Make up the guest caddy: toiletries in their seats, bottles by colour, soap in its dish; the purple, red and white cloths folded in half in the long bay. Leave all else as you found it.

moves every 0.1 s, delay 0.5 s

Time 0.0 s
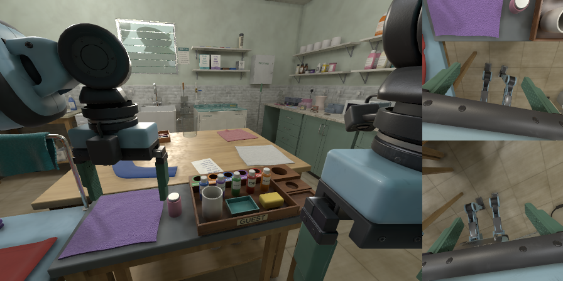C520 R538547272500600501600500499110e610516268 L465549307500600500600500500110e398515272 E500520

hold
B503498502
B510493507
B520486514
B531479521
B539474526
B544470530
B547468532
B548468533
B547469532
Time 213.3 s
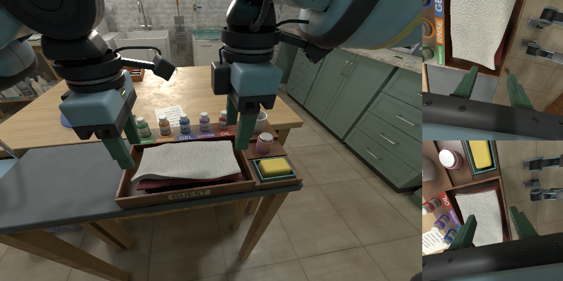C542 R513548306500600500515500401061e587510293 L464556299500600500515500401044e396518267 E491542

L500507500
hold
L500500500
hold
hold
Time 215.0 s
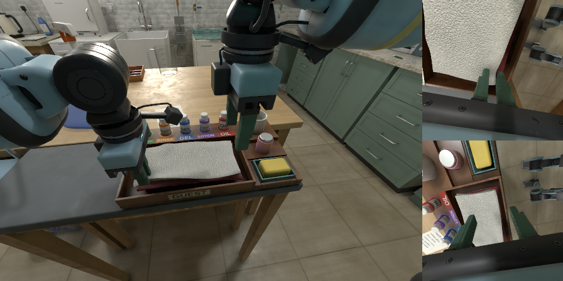C542 R513549306500600500515500401061e587510294 L465575299500600500515500401014e394528269 E491542

hold
hold
L500496500e501494499
L500491500
L501485500
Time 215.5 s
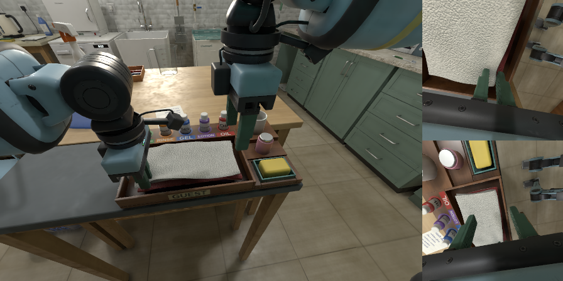C542 R513549306500600500515500401061e587510294 L465577299500600500515500401014e394529269 E491542

L501480501500500500513
L500477500
L499476500500500499523
L498475500
L498475500500500500519
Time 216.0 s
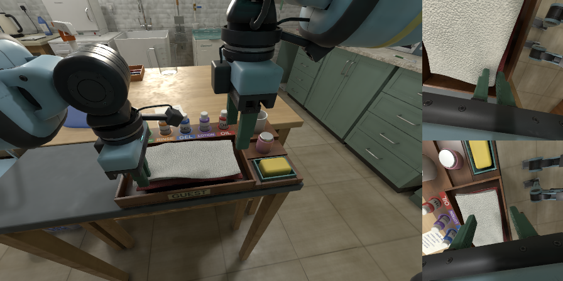C542 R513548305500600500515500401061e587509293 L465574298500600500515500401014e394527269 E491542

L498476500e504484497
L499476500500500500517
L499478500
L499481500500500500506
L499485500
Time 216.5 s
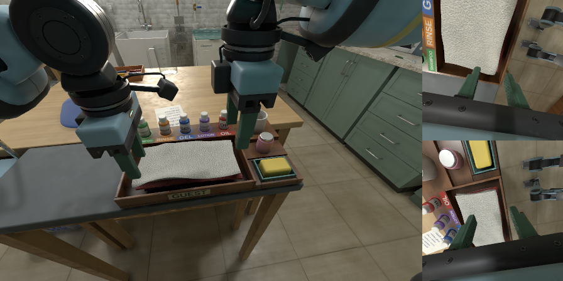C542 R513548305500600500515500401061e587509293 L464561298500600500515500401050e395522268 E491542

L499490500
L499495500
hold
hold
hold
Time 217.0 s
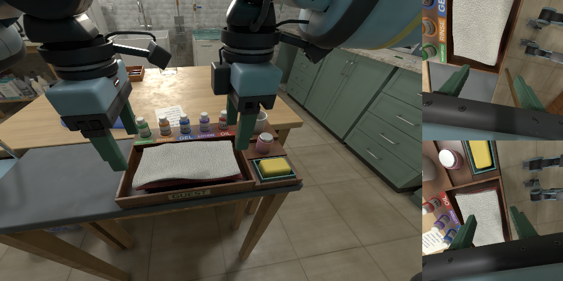C542 R513548306500600500515500401061e587510293 L464550298500600500515500401079e396516266 E491542

R504499499500500500503 L498499497500500500503
R509498497500500500511 L494498494500500500507
R516496494 L489496490
R522494492500500500509 L485495487500500500506
R526493491 L482494484
R528492491500500500510 L481493483500500500505
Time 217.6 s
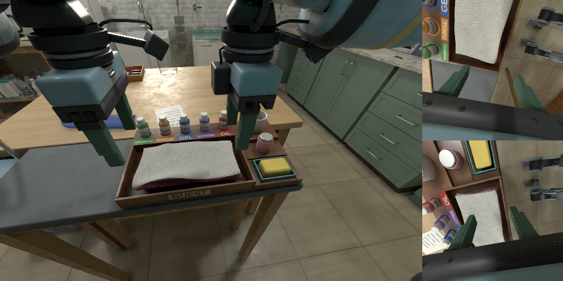C542 R513548306500600500515500401061e587510293 L463548298500600500515500401079e397515266 E491542

R529492490 L481493483
R529492490499500500509e526500486 L481493483500500500506e483498482
R529493490e525500485 L480493482e483498481
R528493490500500500508 L480493482500500500504e484500482
R526493491 L482494484e486501484
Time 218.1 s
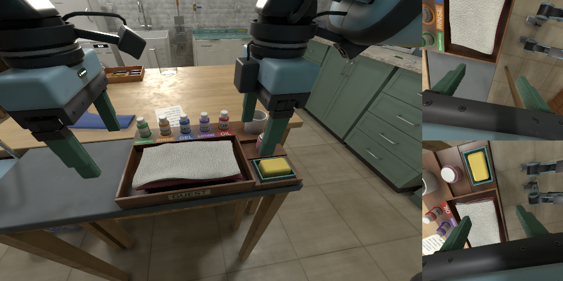C542 R522546302500600501515501401080e596510290 L457546293500600500515500401092e390515261 E491542

R524493492499500499503 L484495486
R519495494 L488496489
R512497496 L491497493
R506499498500500500500 L496498497
hold
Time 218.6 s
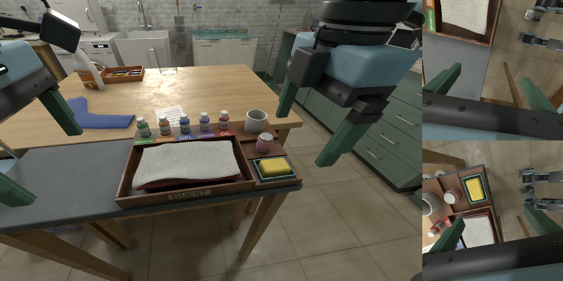C542 R538542297499600500515500401108e610511283 L446542283500600501515501401107e381515252 E491542

L500500500
hold
hold
hold
hold
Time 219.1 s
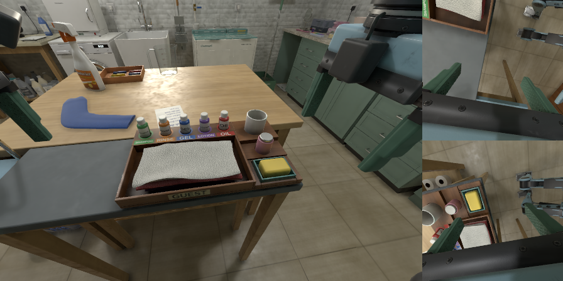C542 R547540294500600500515500401110e616513278 L440540278500600501515501401107e377515247 E491542

hold
hold
hold
hold
hold
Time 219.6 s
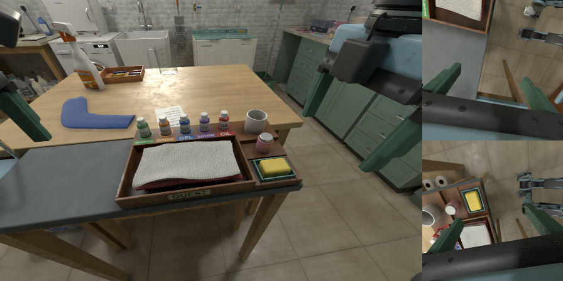C542 R547540294500600500515500401110e616513278 L440540278500600501515501401107e377515247 E491542

hold
hold
hold
hold
hold
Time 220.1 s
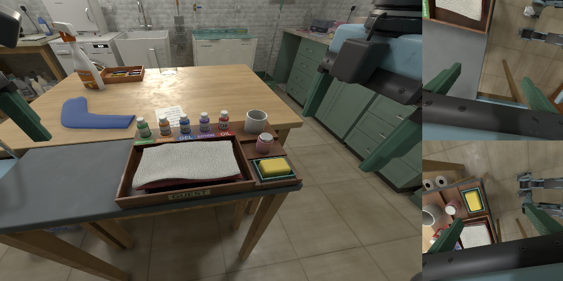C542 R547540294500600500515500401110e616513278 L440540278500600501515501401107e377515247 E491542

done
